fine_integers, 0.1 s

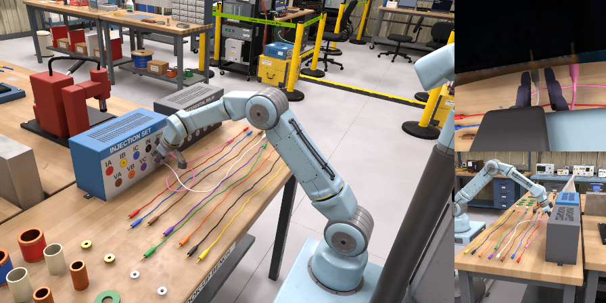R 744 -10 940, 51 1 -86, 1 -100 0, 22. Camera 37 811 1596, 40 -77 -50, -87 -49 6
74430,-980,93999,-30280,-178,-8278,2162

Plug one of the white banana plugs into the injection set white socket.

71523,816,96099,-29815,-2391,-8152,2162
